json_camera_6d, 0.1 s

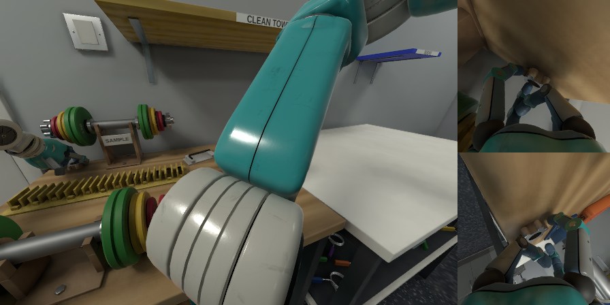R 62 136 278, 29 40 87, 30 -90 31, 1, tips 0 24 85, 36 0 123, 0 38 123, -37 0 123. L -512 35 504, -10 36 93, 12 93 -35, 0, tips 0 -23 85, 29 0 124, 0 -12 123, -28 0 123. Base. Head -14 24. Camera 253, 0 -91 -40
{"right": {"position": [0.062, 0.136, 0.278], "rotation": [-0.908, -0.173, 0.383, 0.303, -0.900, 0.313], "gripper": 0.001, "thumb": [0.000, 0.024, 0.085], "index": [0.036, 0.000, 0.123], "middle": [0.000, 0.038, 0.123], "ring": [-0.037, 0.000, 0.123]}, "left": {"position": [-0.512, 0.035, 0.504], "rotation": [0.987, -0.075, 0.141, 0.121, 0.929, -0.351], "gripper": 0.000, "thumb": [0.000, -0.023, 0.085], "index": [0.029, 0.000, 0.124], "middle": [0.000, -0.012, 0.123], "ring": [-0.028, 0.000, 0.123]}, "base": [0.000, 0.000, 0.000], "head": [-0.248, 0.415]}

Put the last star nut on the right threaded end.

{"right": {"position": [0.062, 0.136, 0.278], "rotation": [-0.907, -0.173, 0.383, 0.303, -0.900, 0.313], "gripper": 0.001, "thumb": [0.000, 0.024, 0.086], "index": [0.036, 0.000, 0.123], "middle": [0.000, 0.038, 0.123], "ring": [-0.036, 0.000, 0.123]}, "left": {"position": [-0.512, 0.036, 0.505], "rotation": [0.987, -0.075, 0.142, 0.121, 0.928, -0.353], "gripper": 0.000, "thumb": [0.000, -0.023, 0.085], "index": [0.018, 0.000, 0.120], "middle": [0.000, -0.005, 0.122], "ring": [-0.017, 0.000, 0.120]}, "base": [0.000, 0.000, 0.000], "head": [-0.247, 0.415]}
